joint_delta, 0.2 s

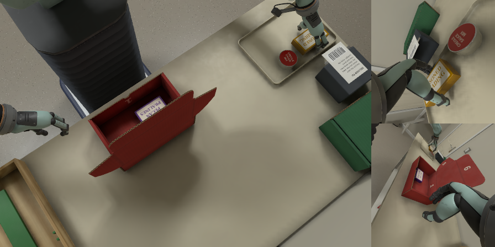R joints 19 68 -10 132 100 -77 7, 384 -225 171, 14 0 -99, 46 88 6, 30, tips 12 18 104, 17 61 105, 3 61 105. L joints 27 68 -29 72 65 -49 22, 529 557 24, -1 24 -97, -100 -3 0, 74, tips 13 4 104, 18 -82 105, 3 -82 106. Torso joints 277. Base. Camera 747 -100 966, -23 18 -96, 59 80 1

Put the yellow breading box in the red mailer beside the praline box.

R500500500500500500500499t500500500i500501500m500500500 L499502501502501499501498t500497500i500502500m500502500 B500500500
